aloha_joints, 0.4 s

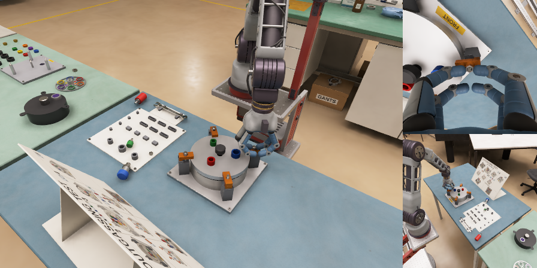R joints -31 20 121 2 31 -101, 689 255 88, 10 8 -99, -65 76 -1, 11, tips 19 -13 130, 18 13 131, -18 10 131, -18 -9 131. Torso joints 421. Base. Camera 1277 475 665, -62 -45 -64, -60 80 2
[-0.545, 0.354, 2.108, 0.029, 0.549, -1.762, 0.09, 0.019, -0.013, 0.130, 0.018, 0.013, 0.131, -0.018, 0.010, 0.131, -0.018, -0.009, 0.131, 0.421, 0.000, 0.000, 0.000]

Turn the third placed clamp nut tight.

[-0.523, 0.367, 2.093, 0.191, 0.614, -2.686, 0.05, 0.019, -0.011, 0.129, 0.018, 0.009, 0.128, -0.018, 0.004, 0.128, -0.018, -0.003, 0.128, 0.421, 0.000, 0.000, 0.000]
